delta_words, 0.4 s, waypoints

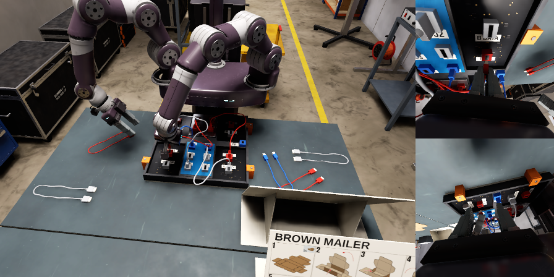R -299 687 785, 58 81 -1, 9 -5 99, 52. L -148 734 743, -6 89 46, -97 -16 20, 10. Base. Camera 837, 0 69 72, 100 0 0

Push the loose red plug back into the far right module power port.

R right 0 tipaway 0 L left 10 down 3 near 2 tipaway 7 ccw 4 tipright 9 close 10 B500500500
